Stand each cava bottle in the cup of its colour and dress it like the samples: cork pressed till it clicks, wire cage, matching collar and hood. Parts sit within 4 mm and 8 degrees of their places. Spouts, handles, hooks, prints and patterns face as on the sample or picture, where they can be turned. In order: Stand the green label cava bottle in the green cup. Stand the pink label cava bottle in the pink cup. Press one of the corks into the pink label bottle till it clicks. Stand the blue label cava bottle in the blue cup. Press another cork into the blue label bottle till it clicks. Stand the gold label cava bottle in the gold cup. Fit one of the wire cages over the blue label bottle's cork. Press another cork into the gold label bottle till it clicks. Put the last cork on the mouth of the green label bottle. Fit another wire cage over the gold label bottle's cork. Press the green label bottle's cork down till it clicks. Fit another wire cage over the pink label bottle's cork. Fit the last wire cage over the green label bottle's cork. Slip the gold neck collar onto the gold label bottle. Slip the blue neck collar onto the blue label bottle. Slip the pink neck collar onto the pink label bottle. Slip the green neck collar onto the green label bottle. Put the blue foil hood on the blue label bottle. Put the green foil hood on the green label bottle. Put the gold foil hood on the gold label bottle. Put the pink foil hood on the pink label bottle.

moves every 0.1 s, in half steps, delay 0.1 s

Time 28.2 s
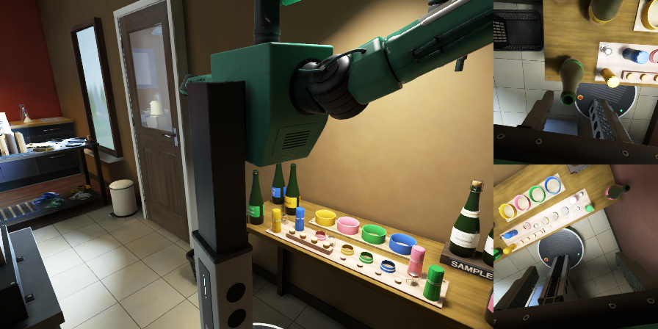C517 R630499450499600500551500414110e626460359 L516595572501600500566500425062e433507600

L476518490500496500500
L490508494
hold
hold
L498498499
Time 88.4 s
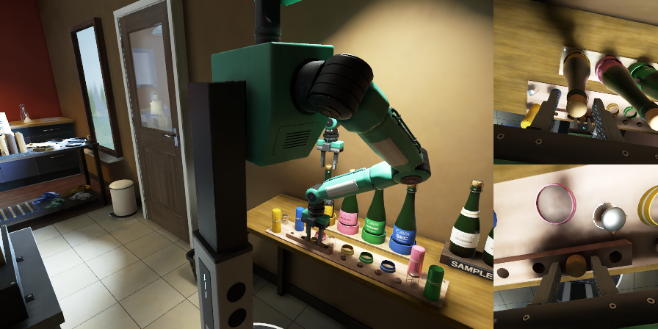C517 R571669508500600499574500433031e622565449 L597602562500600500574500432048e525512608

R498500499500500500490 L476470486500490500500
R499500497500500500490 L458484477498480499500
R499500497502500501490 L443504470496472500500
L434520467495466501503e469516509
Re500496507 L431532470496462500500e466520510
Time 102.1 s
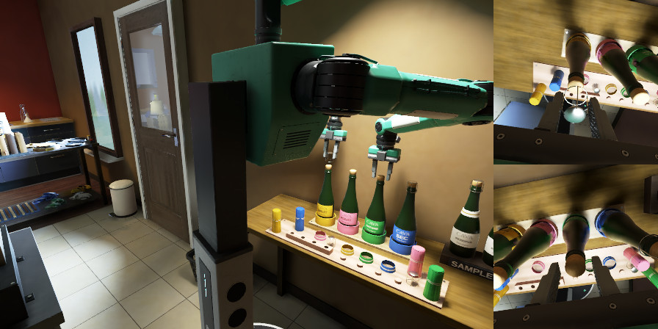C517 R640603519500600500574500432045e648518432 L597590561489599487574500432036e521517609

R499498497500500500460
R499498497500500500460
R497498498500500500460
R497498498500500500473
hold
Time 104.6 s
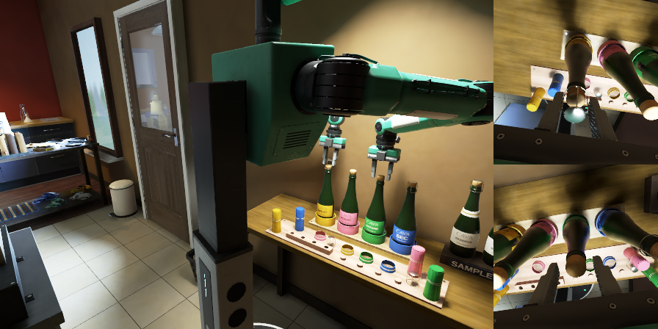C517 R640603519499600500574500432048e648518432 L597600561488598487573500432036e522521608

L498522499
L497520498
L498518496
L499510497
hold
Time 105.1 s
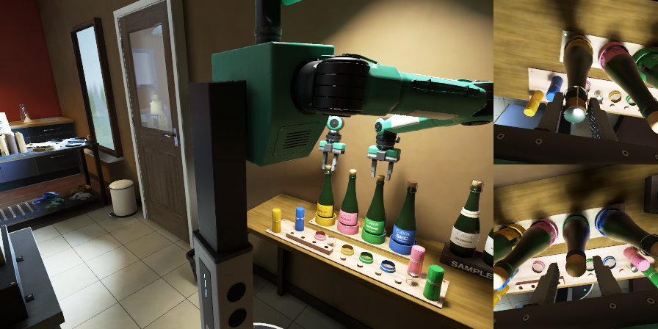C517 R640603519500600500574500432048e648518432 L597605561488598487573500432036e522525607

hold
R499482497 L498502499500500500520
R497466493
R490470478 L499500497
R482486456e509484466
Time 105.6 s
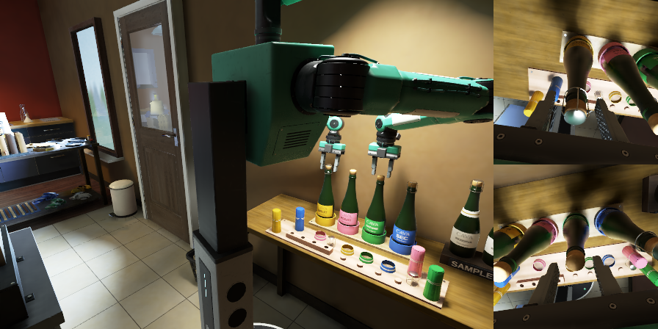C517 R640599518500600500574500432048e649517431 L597606561488598487573500432056e522525607

R476510432 Le508496498
R471530412500500500503 L498494496
R474542405 L499478497
R478550400 L498464499
R486554403 L494460494
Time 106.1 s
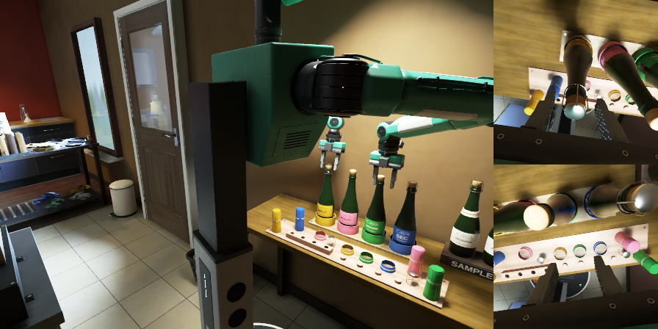C517 R633605498500600500574500433051e651517416 L597603561488599487573500432056e523523607

R492558404 L487464487
R498564410e494520433 L474480473503500499500
R503570413500498500503 L465504458504498498500
R511576420 L462532442504498498500
R514582427 L467554435504500498500e516530489
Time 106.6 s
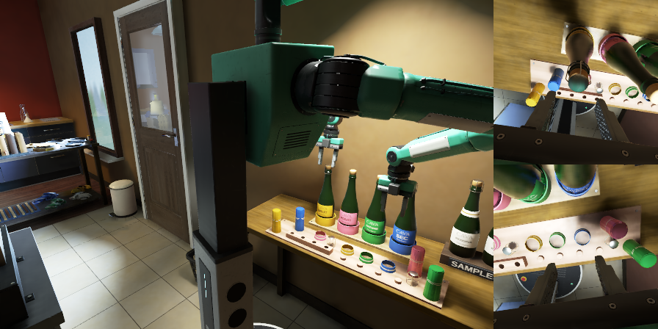C517 R633623474500600500574500433054e650523396 L591599554490599489574500432056e520521609

R520584432 L478570433503500495500e527536482
R524586437 L487578436503498495500
R525586443 L493582438505498496500
R524586449e489532491 L497584440505498496500
R521574457 L498584441505500496500
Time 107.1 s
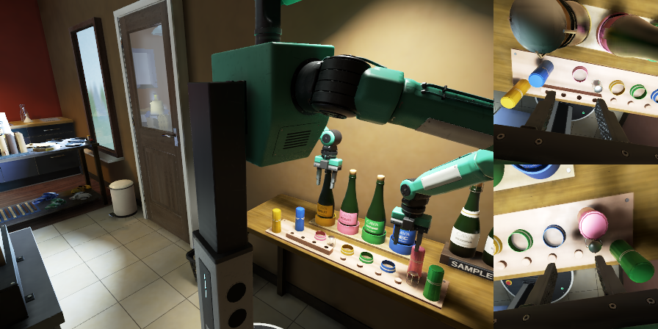C517 R639646456500600500574500433054e646532385 L587619537493599493574500433056e527532603

R521560466 L500586442505500496500
R513544475 L504584444504498493500e538556453
R507528485 L504586444504498493500e534556451
R501512494 L503582445503498495500e532558447
L502578447505498496500e526556446
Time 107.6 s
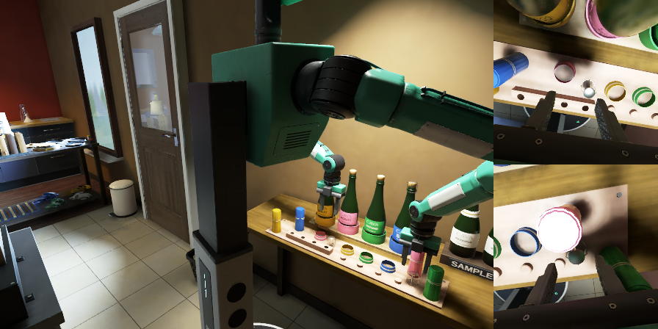C517 R643660449500600500574500433054e644539384 L588643521497600497575500434056e537548591

L504566455e520548451
L501556463502500497500e516538458
L500538477502500497500
L500524484502500497500
R499498502 L498512492
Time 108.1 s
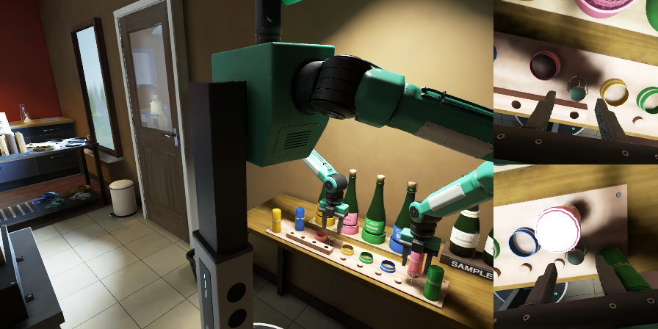C517 R643660449500600500574500433054e643539384 L589658511499600500575500434056e542560579

hold
hold
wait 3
L498498503
R496496502
L496498502
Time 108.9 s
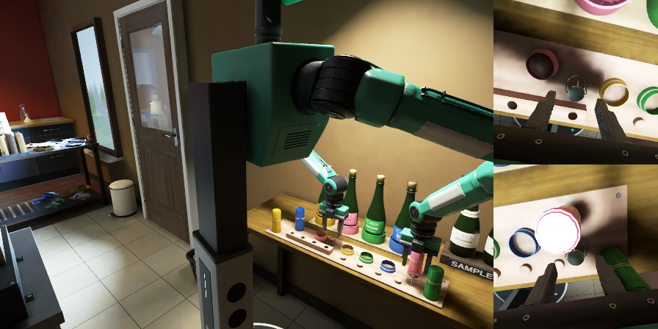C517 R643660449500600500574500433054e643539385 L589659511500600500575500434056e542561578

R497498501
hold
hold
L499516502
L501534503
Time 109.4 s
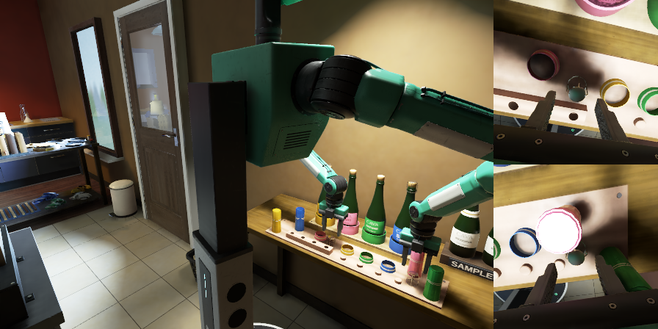C517 R643660449500600500574500433054e643539385 L589660511500600500575500434056e542561578

L499542502
L500542500
L498534499
L497522501500500500478
L497510501e503502495
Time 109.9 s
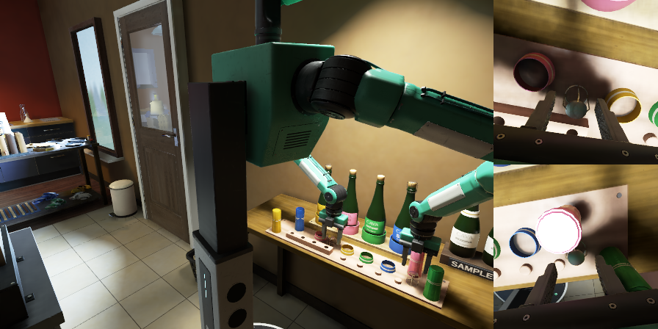C517 R643660449500600500574500433054e643539385 L590670511500600500576500434056e541566574

L497504501e507498497
hold
L497502501
L497502501500498500497
hold
hold
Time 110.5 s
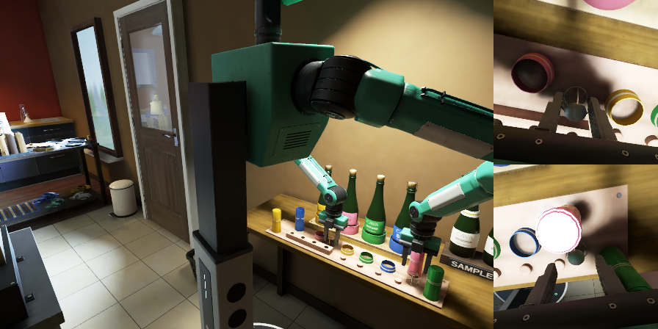C517 R643660449500600500574500433054e643539385 L590671511500600500576500435036e542566574

L497498501
L499482502
L499460502501504498500
L503438507501514498500
L507428511500526500500e517450529
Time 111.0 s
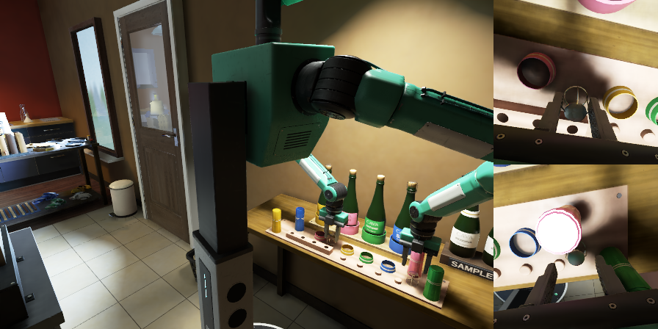C517 R643660449500600500574500433054e643539385 L590666511500600500574500433036e542565575

L509426512499534502500e522442530
L512426514499538502500e518442527
L514426515500538500500e516446524
L514426515500538500500e516442524
L513428517500538500500e514442523
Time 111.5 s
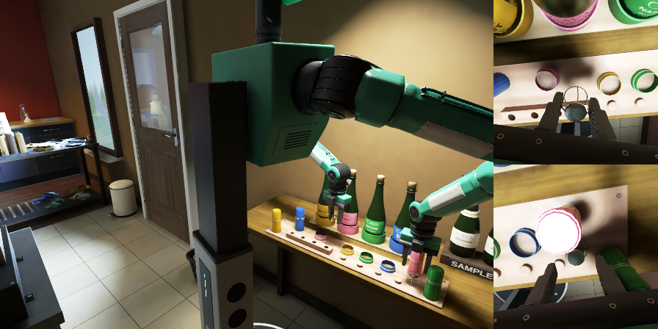C517 R643660449500600500574500433054e643539385 L594646515500600500549500413036e546551583

L515428518500538500500e513440522
L513428517500538500500
L515426518500538500500
L515426518499538502500
L515428518499538502500
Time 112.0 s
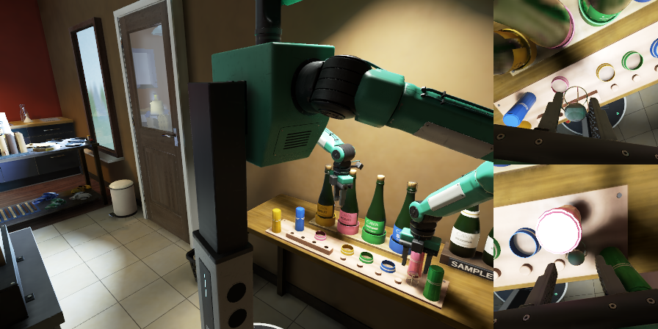C517 R643660449500600500574500433054e643539385 L598626520500600500515500401036e549535589

L516430519500538500500
L516430519500538500500e505442510
L518430520500538500500
L521432524500536500500
L523434528500536500500
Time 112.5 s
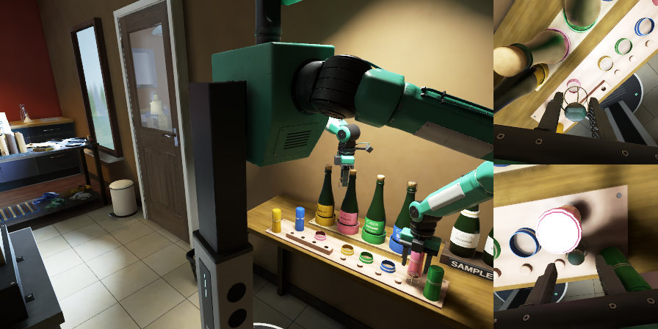C517 R643660449500600500574500433054e643539385 L603607525500600500479500402036e549520593

L526436530500538500500
L530440535500538500500
L535448540500538500500
L537462543500536500500
L537474543500534500500
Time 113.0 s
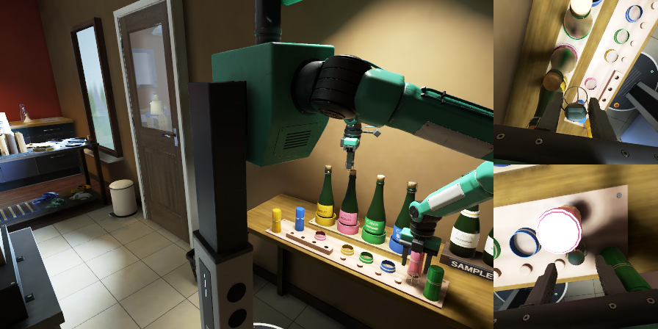C517 R643660449500600500574500433054e643539385 L612592534500600500447500415036e547510595

L529486536500526500500e504490498
L521496527500518500500
L511500513
hold
L496500500501500498500
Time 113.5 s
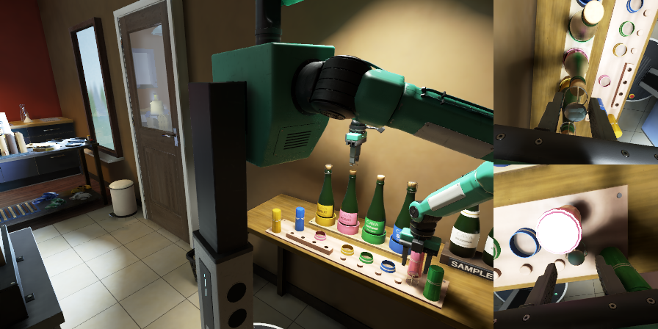C517 R643660449500600500574500433054e643539384 L619590542500600500433499426036e547507595

hold
L497498501
R497500501 L498500499
R497510501 L498514496500502500500
R497522501 L497530493
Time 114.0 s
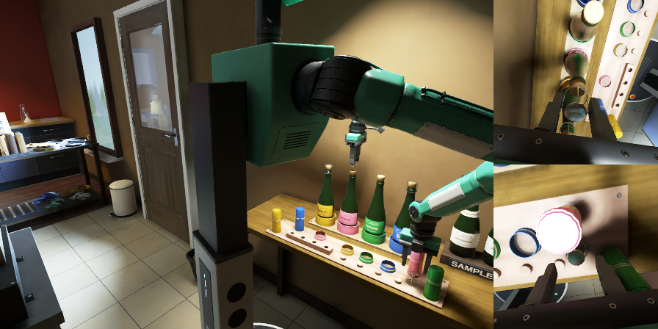C517 R643660449500600500574500433054e643539385 L619590541500600500433500426036e547508595

R498528499 L496536495
R498526499 L497534498
R498520499 L496530500
R496514500501500498480 L496524500
R497508501 L496522500
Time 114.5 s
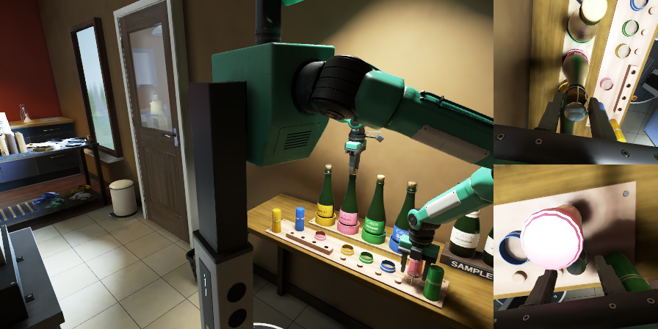C517 R643667449500600500574500433054e642543387 L618599541500600500432500427036e548513594

R497504501500500500500 L497522501
L497522501e506510494
L498520499
R497500501500500500497 L498510499
hold
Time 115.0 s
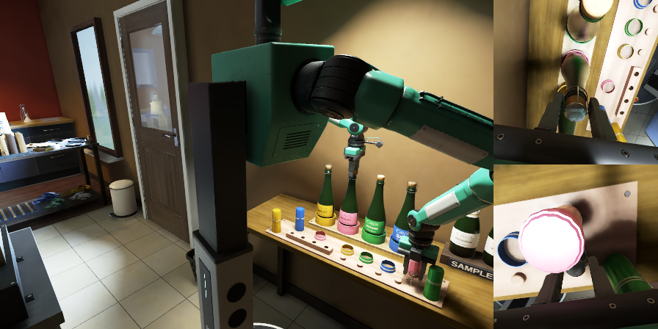C517 R643668449500600500574500433036e642544387 L618605540500600500432500427036e549516593

hold
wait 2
R497480498e505486499 L497502501500500500519
R496458500500498500500e510472492
R489432507500486500500e513458487
R477418512500474500500e513452487
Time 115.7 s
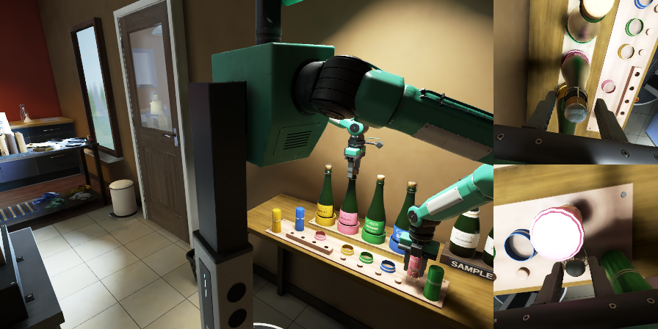C517 R642662449500600500576500435036e643541386 L618606541500600500432500427055e549516593

R468412518500466500500 L496496500
R461414526498462499500 L496494500
R463416534498462499500 L497478501
R470418542500462500500 L497460501
R474420550500462500500e517458534 L492450502
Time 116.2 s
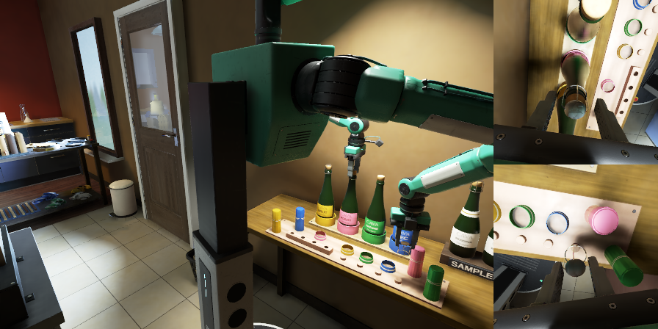C517 R634640456500600500593500462036e646529384 L618603540500600500432500427055e549515593

R477422554500462500500e518456544 L482452503503502499500
R482424557498462499500e517456545 L456464506507512500500
R485426559498462499500e514460550 L431478510513524501503
R488426563500462500500 L416488503520530502500
R490428564500462500500e507480530 L411494493522532502500e489474507
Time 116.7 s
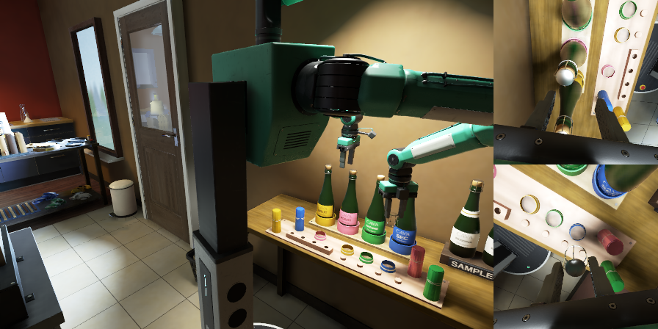C517 R630619472500600500600500497036e650517394 L608594542501600507424505435058e544508598

R494430564500462500500e508464556 L414498472521532501500e510478495
R496432565500462500500e507450565 L423498453521532501500
R500434570500464500500e504456563 L434500439522532502500
R502434571500464500500 L444504434522532502503
R506440571498462499500 L459520429521532501500
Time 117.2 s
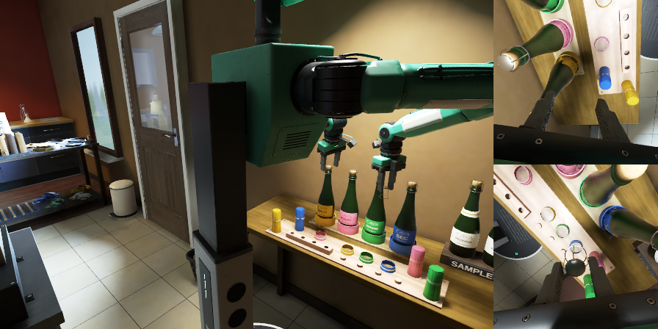C517 R629601490500600500595500532036e652507408 L588593531505596527408515463058e548502595

R508442575500462500500 L471538429521532501503
R516450578500462500500 L486556438521532501500
R525460578501464498500 L497568447521532501500
R528474573501466498500e490494559 L508576456522532502500
R531486561500472500500e490498552 L514578462521532501500
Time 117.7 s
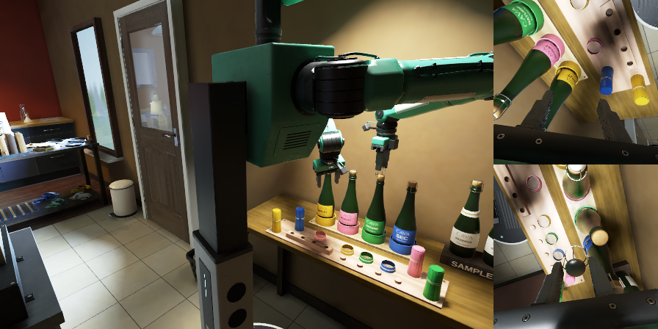C517 R635588511500600500578500563036e651501424 L583608515515589543402519496063e568511574

R527494544501480498500e493508535 L518580466521532501500
R518500527501486498500e495512523 L522580471521532501503e524566430
R507502511 L526580472521532501500e500594453
R501500503500498500500 L524580475521532501500e481612470
L525582478521532501500e471612475
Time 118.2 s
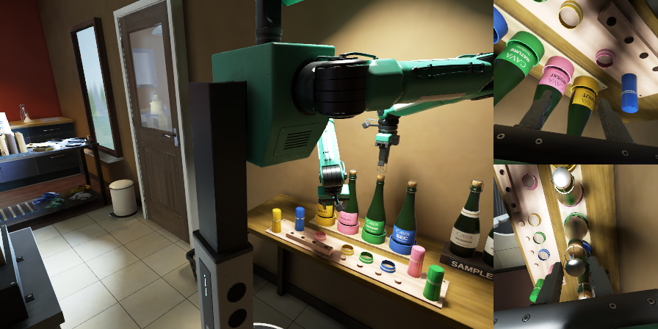C517 R640588519500600500568500573036e649502433 L590630507528580553405514529066e576530554

L527582479519532500500e464608474
R497500501501500498500 L528582477520532498500e459602471
L526580476522532499503e457594467
R497498498 L524574479519530500500e457582467
L521564480516526500500e458570472
